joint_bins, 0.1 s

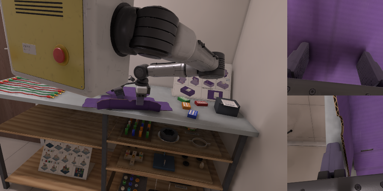R joints 75 26 -104 112 69 -77 -29, 405 -54 62, 1 0 -100, 87 50 0, 0. L joints 76 36 -110 101 66 -46 15, 500 117 20, 17 -29 -94, -86 -51 0, 86. Torso joints 489. Base. Camera -369 -392 415, 87 36 -34, 41 -90 10

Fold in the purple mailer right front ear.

126 135 126 127 125 132 121 1 128 128 128 128 128 128 128 233 128 128 128 128
